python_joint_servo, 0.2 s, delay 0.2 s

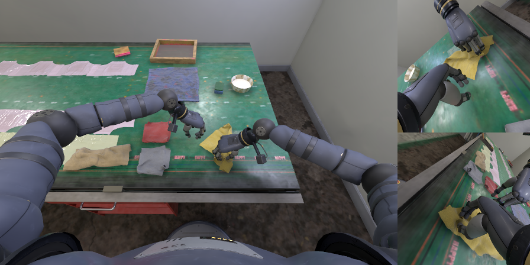R joints 42 45 -69 99 84 -52 -49, 434 -111 867, 0 2 -100, 4 100 2, 17, tips 16 33 122, 23 64 124, 6 66 124, -10 40 64, -21 39 58. L joints 68 26 -90 82 89 -51 -35, 523 25 905, -1 11 -99, -9 99 11, 19, tips 15 -30 125, 24 -64 125, 6 -64 125, -10 -40 66, -22 -39 60. Torso joints 799. Base. Head 0 55. Camera 122 0 1500, 57 0 -82, 0 -100 0
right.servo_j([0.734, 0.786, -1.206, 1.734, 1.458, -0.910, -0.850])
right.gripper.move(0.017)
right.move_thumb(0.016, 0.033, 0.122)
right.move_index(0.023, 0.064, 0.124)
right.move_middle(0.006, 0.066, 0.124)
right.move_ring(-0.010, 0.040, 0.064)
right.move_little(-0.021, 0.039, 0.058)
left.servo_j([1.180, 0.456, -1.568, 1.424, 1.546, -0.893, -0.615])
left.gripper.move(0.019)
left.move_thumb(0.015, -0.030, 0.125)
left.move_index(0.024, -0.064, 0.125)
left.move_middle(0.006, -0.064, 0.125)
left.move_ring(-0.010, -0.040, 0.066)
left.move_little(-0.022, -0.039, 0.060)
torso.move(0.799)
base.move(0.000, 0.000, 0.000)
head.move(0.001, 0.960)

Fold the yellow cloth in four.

right.servo_j([0.730, 0.793, -1.203, 1.734, 1.465, -0.907, -0.860])
right.gripper.move(0.001)
right.move_thumb(0.017, 0.048, 0.119)
right.move_index(0.023, 0.055, 0.122)
right.move_middle(0.006, 0.056, 0.121)
right.move_ring(-0.010, 0.040, 0.059)
right.move_little(-0.021, 0.040, 0.054)
left.servo_j([1.180, 0.455, -1.568, 1.423, 1.546, -0.894, -0.616])
left.move_index(0.023, -0.064, 0.125)
